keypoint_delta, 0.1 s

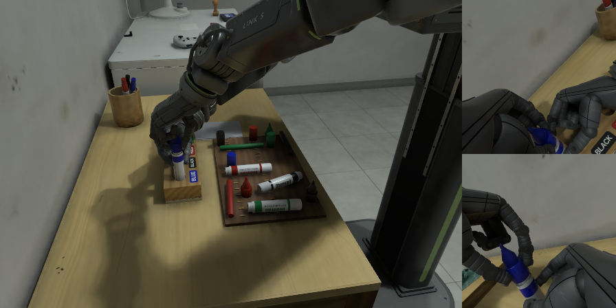R -109 367 554, 31 34 -89, -94 -2 -33, 7, tips 12 26 104, 13 53 105, 6 38 53, -9 36 47, -18 35 43. L -107 324 550, 1 100 9, 100 -1 -4, 15, tips 13 -26 104, 20 -53 105, 5 -53 105, -8 -34 53, -17 -33 48. Base. Camera 1195, -1 54 84, 100 1 0

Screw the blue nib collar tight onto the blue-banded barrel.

R500500500493500498507500503t501520493i503481493m500500500r500500500l500500500 L499499508485502476518501493t500487496i499507498m501506497r500500498l500500498
